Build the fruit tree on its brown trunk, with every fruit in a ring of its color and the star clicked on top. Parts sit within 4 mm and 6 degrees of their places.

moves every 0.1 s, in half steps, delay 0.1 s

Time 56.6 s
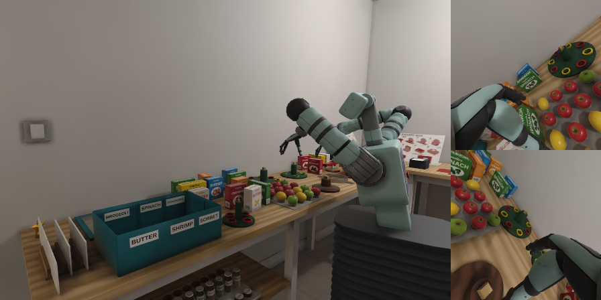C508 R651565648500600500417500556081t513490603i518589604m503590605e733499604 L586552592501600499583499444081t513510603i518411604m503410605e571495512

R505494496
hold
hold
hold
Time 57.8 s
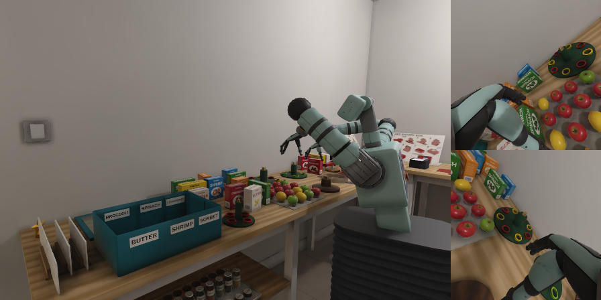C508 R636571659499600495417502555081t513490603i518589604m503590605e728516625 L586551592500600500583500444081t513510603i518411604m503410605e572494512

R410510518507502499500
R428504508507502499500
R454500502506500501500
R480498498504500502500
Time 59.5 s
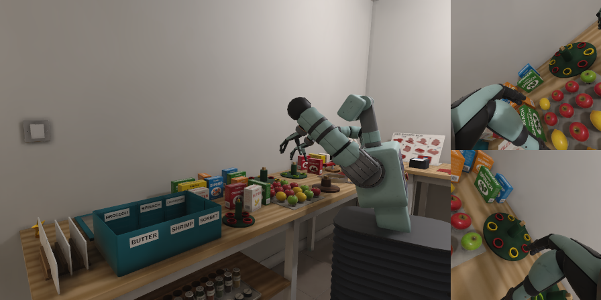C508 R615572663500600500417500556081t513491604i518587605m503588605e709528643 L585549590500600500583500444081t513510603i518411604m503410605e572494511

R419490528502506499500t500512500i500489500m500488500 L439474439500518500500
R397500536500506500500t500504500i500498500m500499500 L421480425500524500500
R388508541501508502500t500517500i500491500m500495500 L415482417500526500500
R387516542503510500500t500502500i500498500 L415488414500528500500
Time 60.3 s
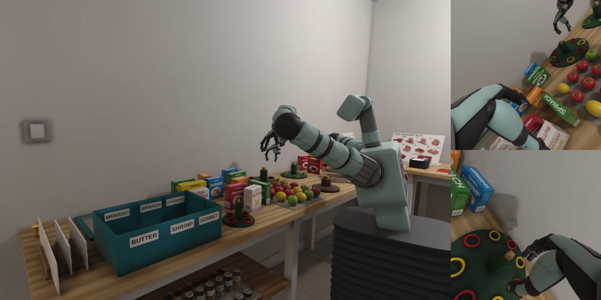C508 R573577680501600500423501564049t513510605i518571606m503573605e666539648 L551544559500600501557501418081t513510603i518411604m503410605e552508468

R453532519501504502500 L435504435498522501500
R473528512 L449508449498514501500
R491522505 L462512461500508500500
R500512503 L477512475500504500500
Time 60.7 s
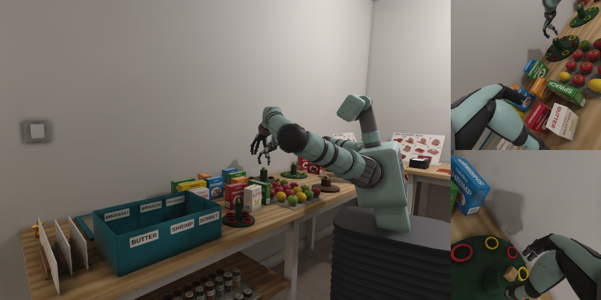C508 R564583683501600500425501566055t513506605i518573606m503573605e652544644 L538546545500600501545501411081t513510603i518411604m503410605e552516453

L488512486
hold
L502500499
hold
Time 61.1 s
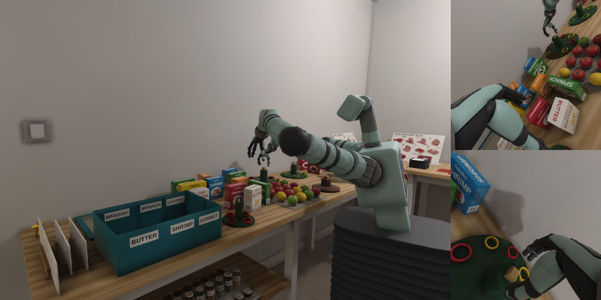C508 R563584683501600500425500566055t513506605i518573606m503573605e651545644 L535548543500600501544501410081t513510603i518411604m503410605e553519449

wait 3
R504496499 L504494499
hold
hold
R503498497
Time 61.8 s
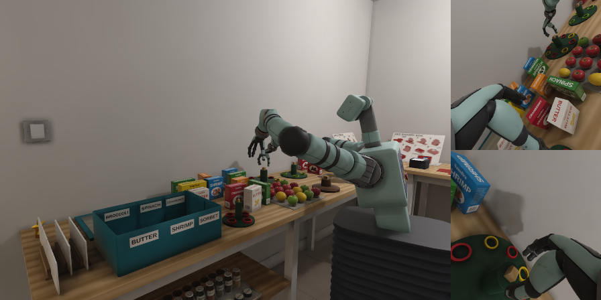C508 R564584684501600500425500566055t513506605i518573606m503573605e652545644 L535548543500600501544501410081t513510603i518411604m503410605e553519449

hold
R503500497
R504514499
R504532499
R502544499
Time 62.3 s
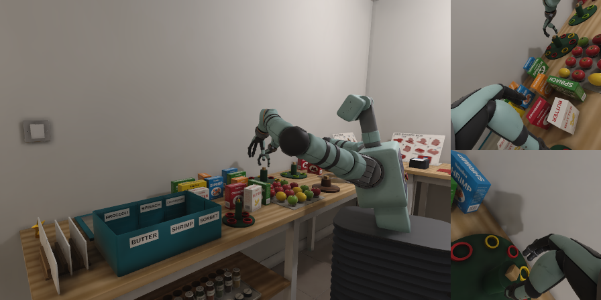C508 R564586684501600500425501566055t513506605i518573606m503573605e652546644 L535548543500600501544501410081t513510603i518411604m503410605e553518449

R502548499t500501500i500499500m500497500e495520497
R503538497t500503500i500496500m500495500
R503522497m500495500
R503508497m500495500
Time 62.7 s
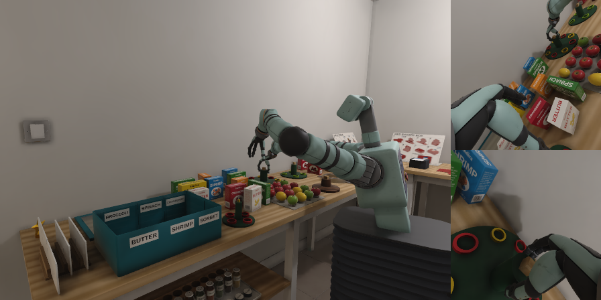C508 R564596684501600500425501566053t513506605i518572606m504571605e652550644 L535548543500600501544501410081t513510603i518411604m503410605e552519449

Rt500503500i500496500m500495500
Ri500496500m500499500
R502498499t500503500i500496500
Rt500504500i500495500m500501500
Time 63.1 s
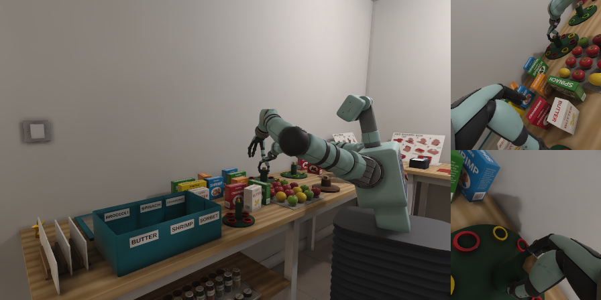C508 R564598684501600500425500566045t513509605i518567606m504567606e652551644 L535548543500600501544501410081t513510603i518411604m503410605e553519449

Rt500503499i500498499m500498499
Rt501509499i500494499m500496499
Rt501514498i500491498m500494499
Rt501515498
Rt501516498i499489499m500494499
R503494497m500494499
R503482497
R503466497
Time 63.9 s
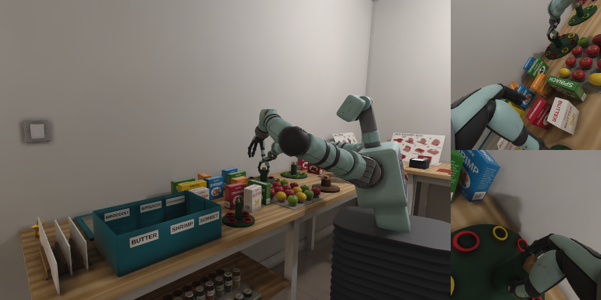C508 R564598684501600500425500566042t513511604i518565605m503565605e652551644 L535548543500600501544501410081t513510603i518411604m503410605e553519449

R505438491
R506414479501500502500
R511408454
R516410429
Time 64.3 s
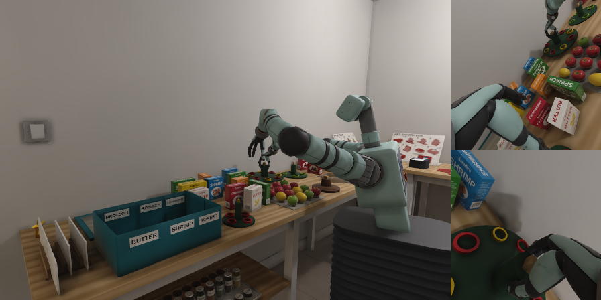C508 R564587682500600500425500566042t513511605i517565606m503565605e654546645 L535548543500600501544500410081t513510603i518411604m503410605e553519449

R521420410
R522434395
R524448386e517460499
R526458382e509460495
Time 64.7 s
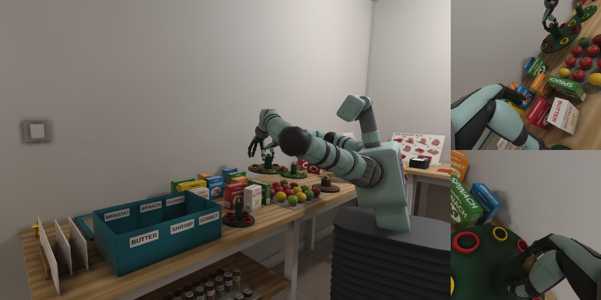C508 R568571664500600501425499566042t513511605i517565606m503565605e661537647 L535548543500600501544501410081t513510603i518411604m503410605e553519449

R529466379
R528476380
R525486390
R520492402t500516498i500490498
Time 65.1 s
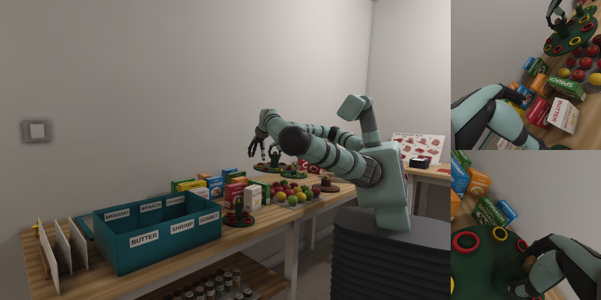C508 R574564638499600501425499566042t513511605i517565606m503565605e663529646 L535548543500600501544501410081t513510603i518411604m503410605e553518449

R517498421
R515504437
R512508458
R506510476
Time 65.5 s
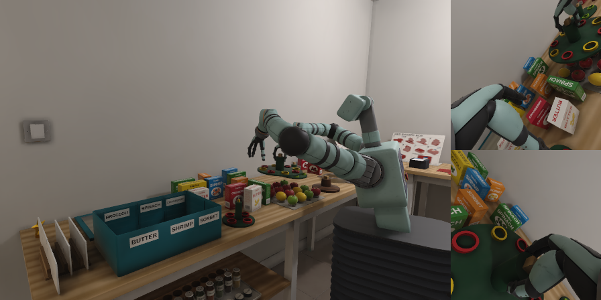C508 R577565621500600501425499566042t512511605i518565605m503565605e660525644 L535548543500600501544501410081t513510603i518411604m503410605e553518449

R504506489
hold
hold
hold
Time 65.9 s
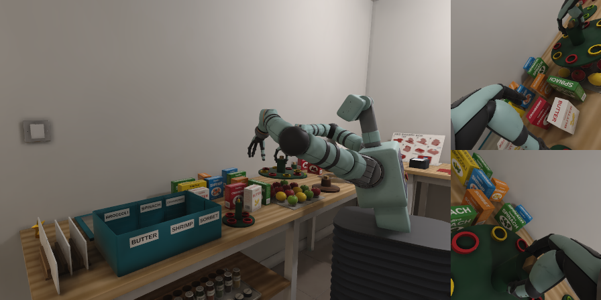C508 R578567617500600501425500566042t512511605i518565605m503565605e659525643 L535548543500600501544501410081t513510603i518411604m503410605e553518449

B499498500
B497491500
B493481500
B489471500
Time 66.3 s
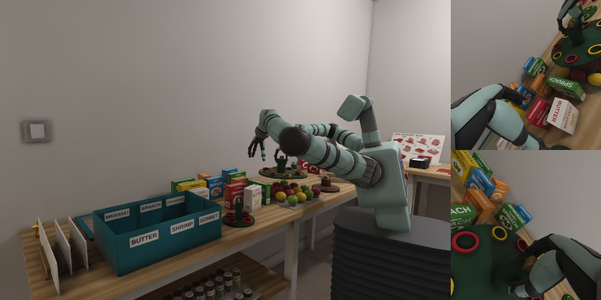C508 R579567618501600501425500566042t512511605i518565605m503565605e660525644 L535548543500600501544501410081t513510603i518411604m503410605e554518450

L514492507498502501500 B485462500
B483454500
B481448500
B479443500
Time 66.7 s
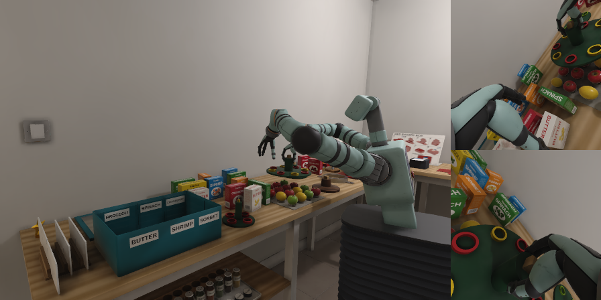C508 R593567628500600501425500566042t512511605i518565605m503565605e675525654 L550548554500600500543500410081t513510603i518411604m503410605e568518460

B477440499
B476438499
B476438500
B478440500
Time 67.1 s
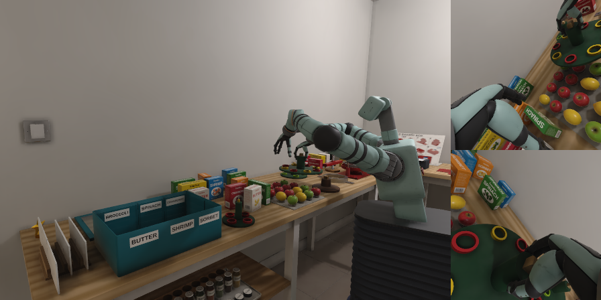C508 R616567645500600501425500566042t512511605i518565605m503565605e697525670 L573548570500600500543500410081t513510603i518411604m503410605e591518476

B479444500
B480448500
B483454500
B486462500
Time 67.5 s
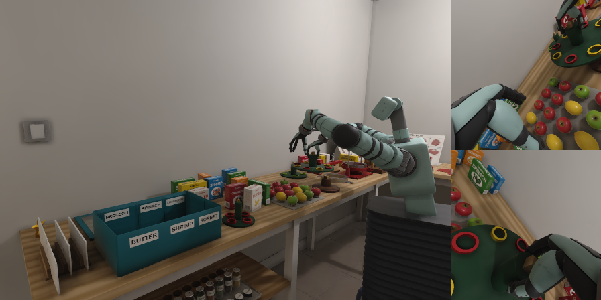C508 R639567660500600500425500566042t512511605i518565605m503565605e719525686 L595548586500600500543500410081t513510603i518411604m503410605e613519492

B489471500
B492480500
B496490500
hold
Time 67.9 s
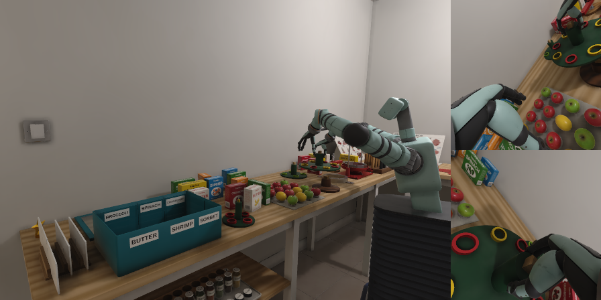C508 R651567669500600500425500566042t512511605i518565605m503565605e731525694 L608547595500600500543500410081t513510603i518411604m503410605e624519500

hold
hold
hold
hold
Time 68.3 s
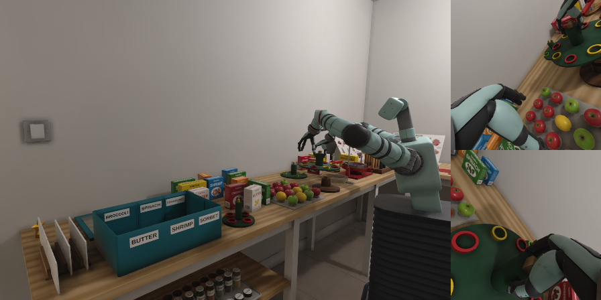C508 R650567669500600501425500566042t512511605i518565605m503565605e731525694 L607548594500600500543500410081t513510603i518411604m503410605e625519501

hold
hold
hold
R504492486
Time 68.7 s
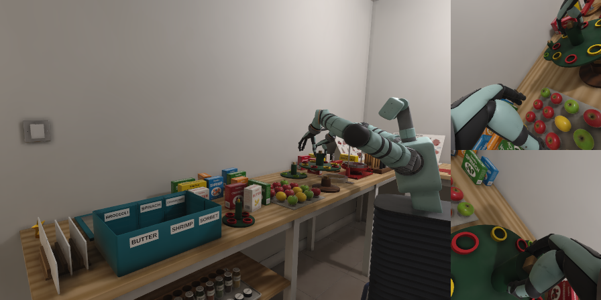C508 R651567669500600500425500566042t512511605i518565605m503565605e731525695 L608548594500600500543500410081t513510603i518411604m503410605e625518501

R508490472500504500500
R511496451500508500500
R514506436500512500500
R515514430500514500500
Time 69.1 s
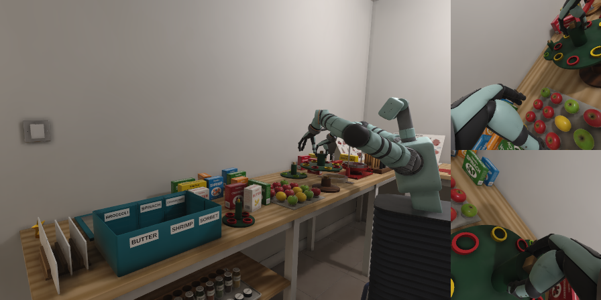C508 R652567663500600500427500568042t512511605i518565605m503565605e729522693 L608548594500600500543500410081t513510603i518411604m503410605e625518501

R513520434500512500500
R512524449500510500500
R510524465500508500500t502516497i499490498
R506518482
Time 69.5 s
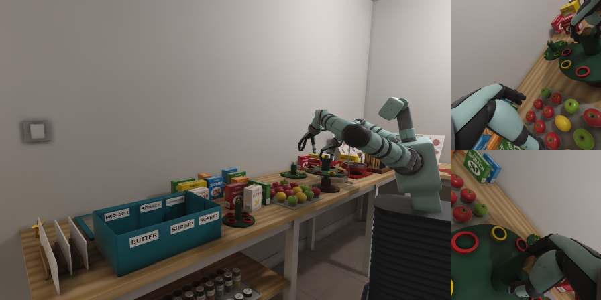C508 R654572649500600501434500575042t512511605i518565605m503565605e720518687 L607548594500600500543500410081t513510603i518411604m503410605e625518501

R505512493
R504506499
hold
hold
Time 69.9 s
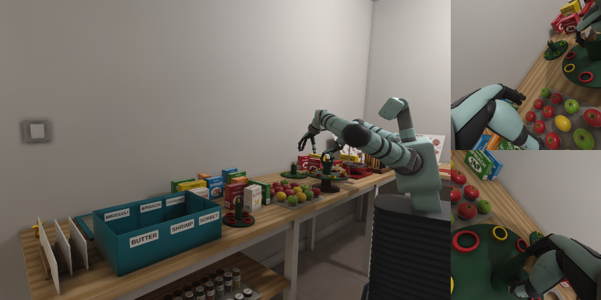C508 R655576647500600501435499576042t513511604i517565605m503565605e717519686 L608548594500600500543500410081t513510603i518411604m503410605e625518501

hold
hold
R503498500502498499500
R503502500
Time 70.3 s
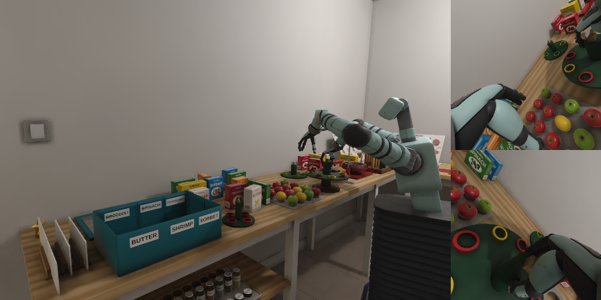C508 R655576647500600501435500576042t513511604i517565605m503565605e717519686 L608548594500600500543500410081t513510603i518411604m503410605e625518501

R503506500502498499500
R503506500
R502506499
R502506499
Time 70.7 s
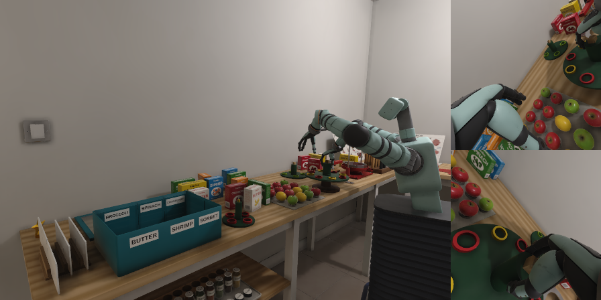C508 R655578647501600502434499575042t513511604i517565605m503565605e717520686 L608548594500600500543500410081t513510603i518411604m503410605e625518501

R504506499
R504506499
R503506500
R503504500
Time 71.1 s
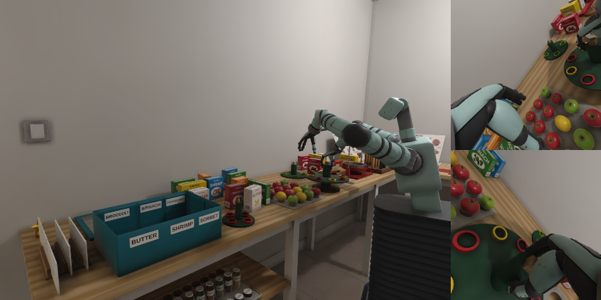C508 R655581647501600502434499575042t513511604i517565605m503565605e716522686 L608548594500600500543500410081t513510603i518411604m503410605e625518501

Rt500516498m501494498
hold
hold
Rt500508499i500495499m500497499
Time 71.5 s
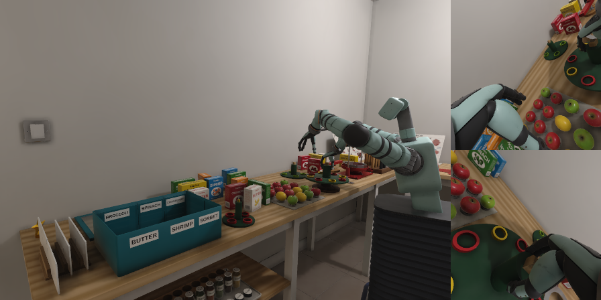C508 R655582647501600502434499575042t513511604i517565605m503565605e716522686 L608548594500600500543500410081t513510603i518411604m503410605e625518501

Rt500501500i500501500m499500500
Rt500499500m500501500
R502496499t500499500i500502500m500502500
Rt500498500i500502500m500502500
Rt500498500i500503500m500503500
Rt500495500i500506500m500506500
Rt500497500i500505500
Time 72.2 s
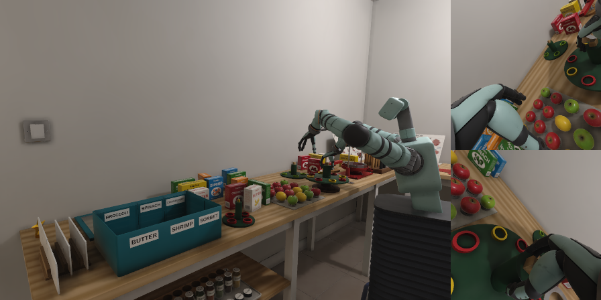C508 R655582647501600502434500575048t513508604i518569605m503568605e716522686 L608548594500600500543500410081t513510603i518411604m503410605e625518501

hold
R503488500 L501504504t500495501i500505501m500505500
R503470500 L496518511500504500500t500490501i500510501m500511500
R506446501500498500500 L491540521500510500500t500489501i500511501m500512500
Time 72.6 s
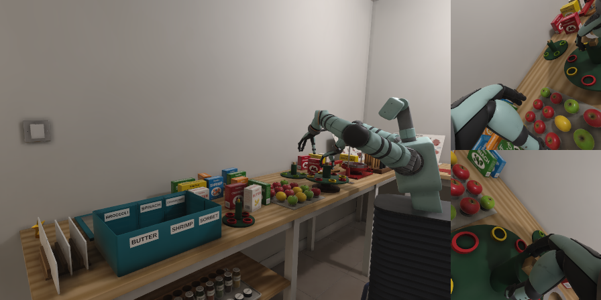C508 R655580647501600502434500575055t513505604i518573605m503573605e716522686 L607549595500600500543500410081t513508604i518414605m503413605e625519501

R509420505500496500500 L486566530500522500500t500494500i500505500m500505500
R516398513498492501500e544462505 L484588537501534502500
R524384519498488501500e556466511 L482602538501540502500t500493500i500504500m500502500
R532380526500486500500e561468511 L484606534500540500500t500498500i500501500m500502500
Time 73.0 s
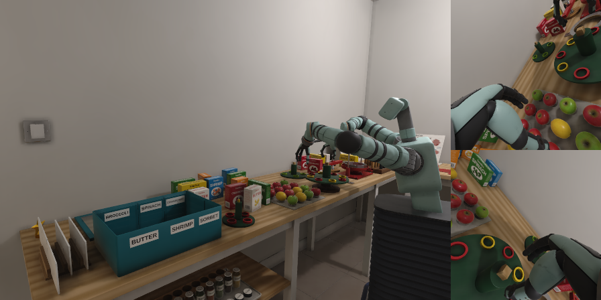C508 R657562649501600501430500572055t513505604i518573605m503573605e723514686 L603566602500600500524500403066t513500604i518422605m503421605e620525506

R538380530500486500500e565472509 L488600526500536500500t500495500i500503500
R541384533500486500500 L493584516501530502500t500502500i500499500m500501500
R546388537499486498500 L498568510501524502500
R548394538500486500500 L499550506501516502500i500499500
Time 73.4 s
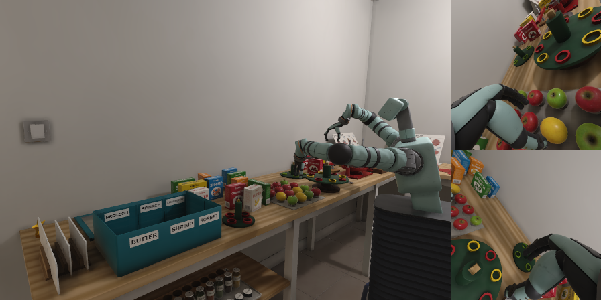C508 R665536656500600501423500564055t513505604i518573605m503573605e737507688 L601587607501600500498500400060t513496605i518424606m503423605e616538512

R546406537500488500500 L501534502
R540422532500492500500 L503518500
R535438526500494500500
R528456521
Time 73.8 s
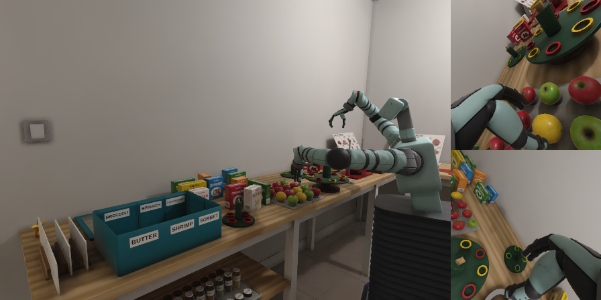C508 R674517664500600500418500557055t513505604i518573605m503573605e749504689 L601594608500600500493500400062t513498605i518423606m503423605e615544514

R521474516
R513486510
R507492505500500500500
hold
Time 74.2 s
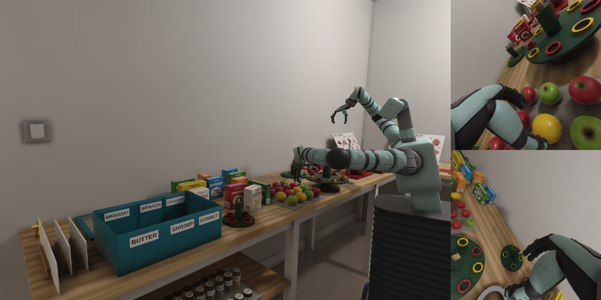C508 R678513667500600500417500556055t513505604i518573605m503573605e753504688 L601594608500600500494500400062t513498605i518423606m503423605e615544514

hold
L502498499
R503498497
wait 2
L500498500
hold
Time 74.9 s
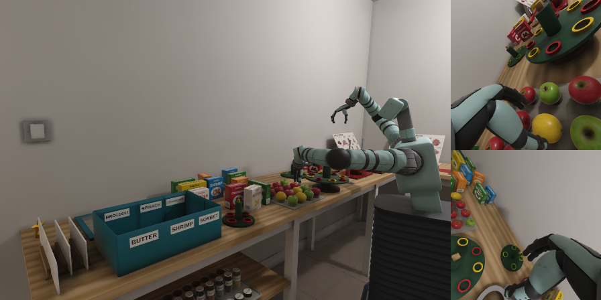C508 R678513667500600500417500556055t513505604i518573605m503573605e754504688 L600594608500600500494500400062t513498605i518423606m503423605e615544514

L502496499
hold
L503504497
L504520499
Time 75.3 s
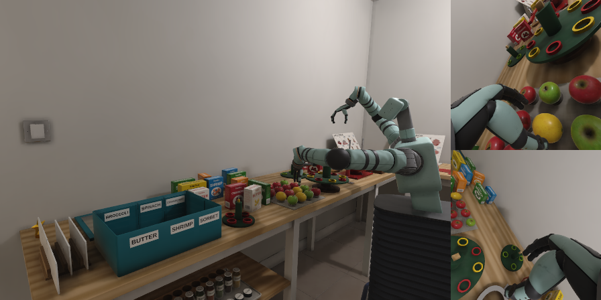C508 R678513667500600500417500556055t513505604i518573605m503573605e754504688 L600594608500600500494500400062t513498605i518423606m503423605e615544514

L504534499
L502542499
L502542499t500495500i500504500m500505500e498518510
L503530500500502500500
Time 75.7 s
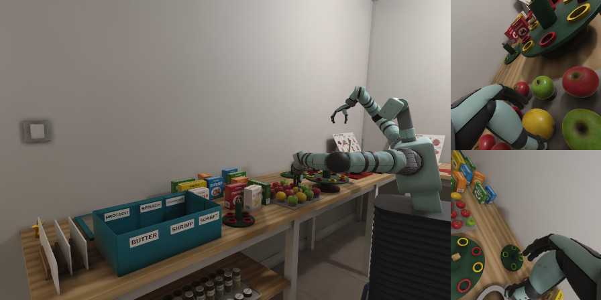C508 R678513667500600500417500556055t513505604i518573605m503573605e754504688 L600603608500600500494500400062t513498605i518423606m503423605e615547514

L503516500i500504500m500505500
Lt500496500i500504500m500505500
Lt500496500i500504500m500505500
Lt500501500i500504500m500501500
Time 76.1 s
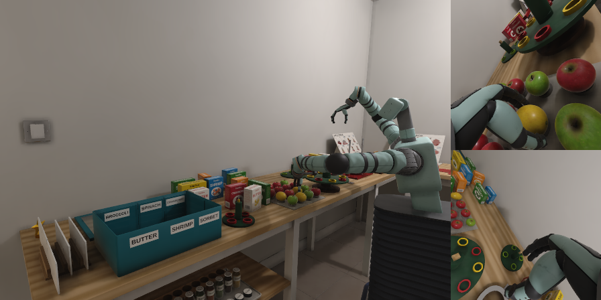C508 R678513667500600500417500556055t513505604i518573605m503573605e754504688 L600606608500600500493500400052t513494605i518428605m504429605e615549515

Li500505500m500499500
Li500505500
Li500505500
Lt500498500i500501500m500501500
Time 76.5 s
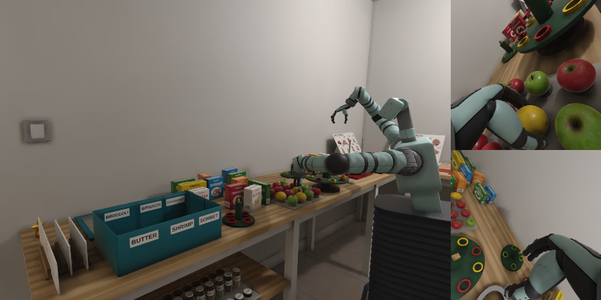C508 R678513667500600500417500556055t513505604i518573605m503573605e754504688 L600606608500600500493500400052t513495605i518433606m503428605e615549515

Lt500492500i500503500m500503500
L503488497t500488499i500505499m500504499
L503472497t501487499i500507499m500504499
L506448501t501488499i500509499m500505499
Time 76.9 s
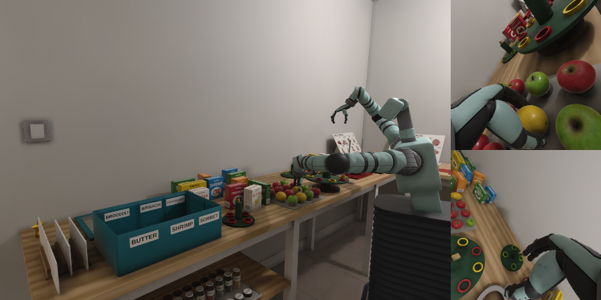C508 R678513667500600500417500556055t513505604i518573605m503573605e754504688 L601605608500600500493500400048t513492604i518434605m503430605e615549515

L512422505t501488499m500506499
L525404511
L544398518500502500500
L563402528
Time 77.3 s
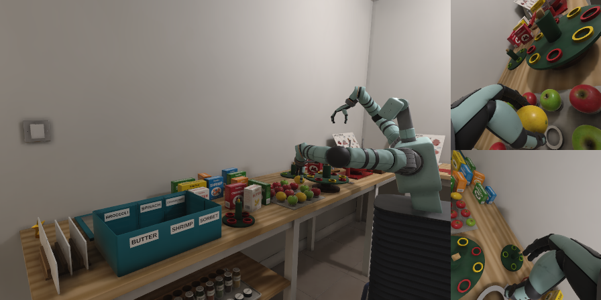C508 R678513667500600500417500556055t513505604i518573605m503573605e754504688 L604588609500600500493500400046t513492604i518435605m503431605e615542514

L579416538500502500500
L593432545500504500500e502456546
L602446547
L608458548500502500500
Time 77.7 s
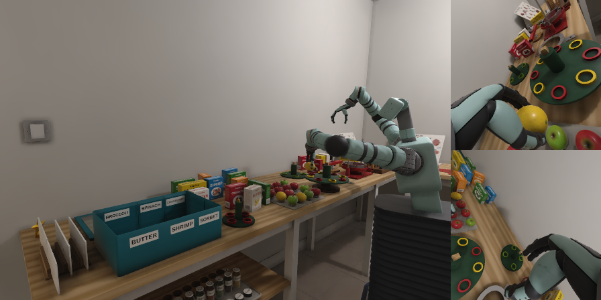C508 R678513667500600500417500556055t513505604i518573605m503573605e754504688 L622571618499600500490500400046t513492604i518435605m503431605e615531521

L609470549500504500500
L610478551
L612484553
L613490551502502499500
